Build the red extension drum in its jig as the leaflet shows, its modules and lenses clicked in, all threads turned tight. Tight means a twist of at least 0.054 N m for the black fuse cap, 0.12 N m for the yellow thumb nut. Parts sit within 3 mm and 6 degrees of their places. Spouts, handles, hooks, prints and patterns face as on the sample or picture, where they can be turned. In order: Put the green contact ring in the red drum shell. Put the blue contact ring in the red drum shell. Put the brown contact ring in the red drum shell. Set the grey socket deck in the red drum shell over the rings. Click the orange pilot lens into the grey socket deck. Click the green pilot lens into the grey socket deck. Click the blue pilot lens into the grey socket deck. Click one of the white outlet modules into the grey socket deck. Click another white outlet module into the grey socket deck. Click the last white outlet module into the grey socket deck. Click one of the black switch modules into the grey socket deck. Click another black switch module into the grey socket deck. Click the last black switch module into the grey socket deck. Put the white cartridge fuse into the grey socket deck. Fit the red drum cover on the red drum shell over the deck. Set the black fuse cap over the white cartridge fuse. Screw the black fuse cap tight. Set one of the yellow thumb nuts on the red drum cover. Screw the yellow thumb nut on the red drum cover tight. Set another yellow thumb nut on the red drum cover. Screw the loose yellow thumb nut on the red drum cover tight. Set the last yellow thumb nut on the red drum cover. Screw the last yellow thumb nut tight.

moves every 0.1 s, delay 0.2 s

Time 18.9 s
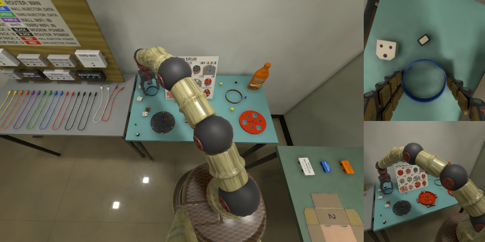C562 R449707422501600500592499540082e495589340

R501492499
R501484498
R502477496
R505471487
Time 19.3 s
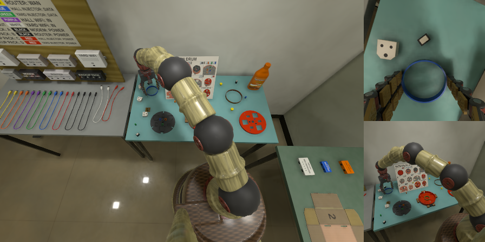C562 R449706422501600500592499540082e496588340

R510470476499501500500
R516472462
R521478452499502500500
R526486445500502500500
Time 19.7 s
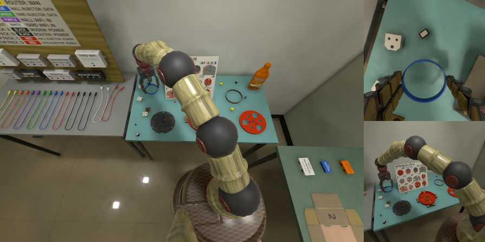C562 R451696417500600500592499540082e498579335

R529491443499503500500
R534495444499503500500
R538497447499503499500
R544498451499503499500
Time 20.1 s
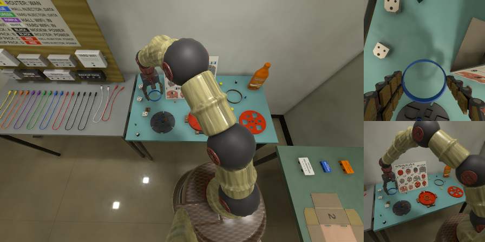C562 R459690397500600501593500537082e504561322

R548498456499503500500
R554498463499503500500
R558499469499503499500
R561499477499503499500
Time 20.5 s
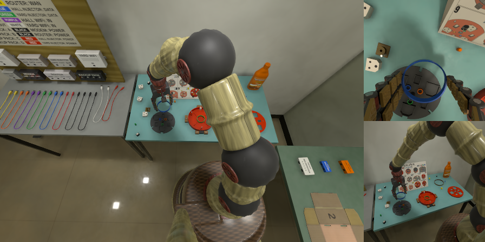C562 R476690377500600501594500533082e514549310

R563500483499503499500
R565500489499504499500
R564501493
R560503496500503499500
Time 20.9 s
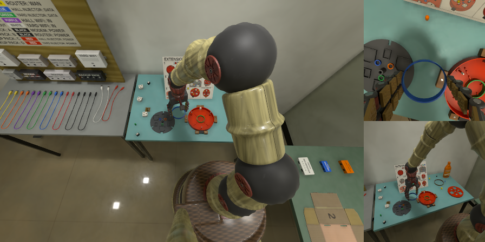C562 R499690366499600500596500529082e525542302

R553505499
R541508500500502499500
R529508500500502499500
R517507500
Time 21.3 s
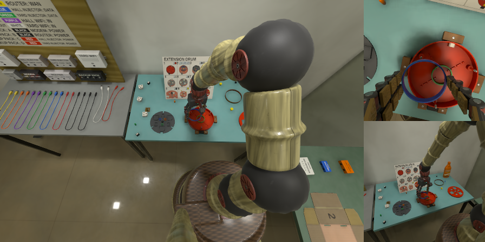C562 R522692364499600500597501525082e535541301

R509504500
R504502500
hold
hold
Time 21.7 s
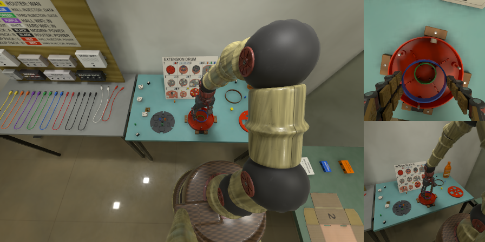C562 R530695363500600500597500524082e538542303

hold
R501499500
R501501500
R501504499501500500500
R501507499
R501510499501500499500
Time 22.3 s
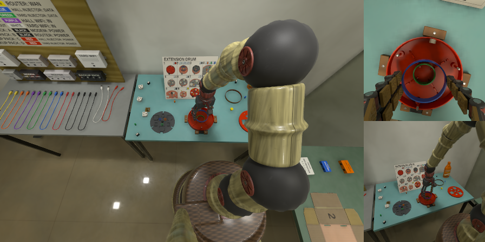C562 R531696364500600500597500524082e538542303

R501512499
R501514499501500500500
R501513499
R501511499
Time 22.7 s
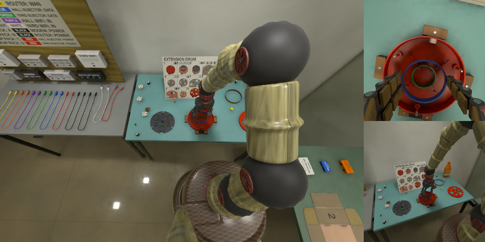C562 R531701364501600501597499524082e538544306

R501508499
R500505500
R500502500
R501501500
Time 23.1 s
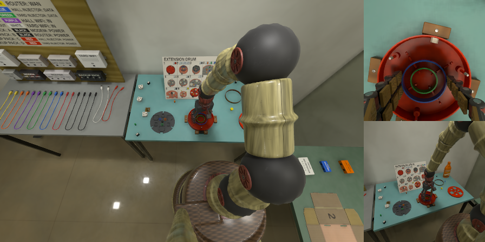C562 R531706363501600501597499523082e537547309

R501500499
hold
hold
R501499499
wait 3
R501498499
hold
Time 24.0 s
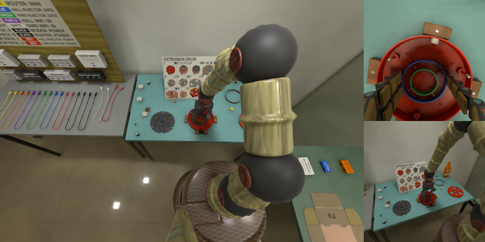C562 R531706364501600501597499523082e537548310

hold
hold
R501499500500500500510
R501499500500500500509
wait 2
R500498499
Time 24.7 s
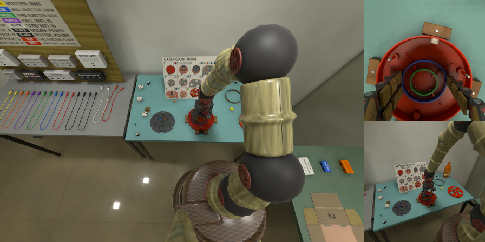C562 R531706364501600501597499523082e537548310

hold
hold
R501497499
R501493499
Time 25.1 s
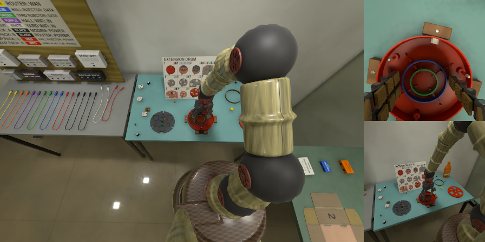C562 R530706364501600501597499523091e537548310

R501485499
R502477500
R506472503
R512471507
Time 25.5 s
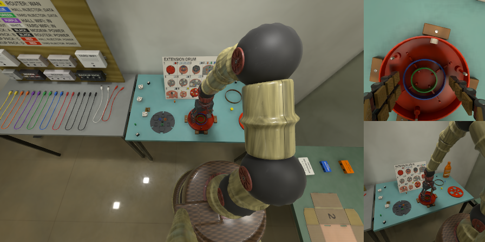C562 R531703364501600502597499523091e537546308

R522474516
R532480524499500500539
R543486532
R549492536
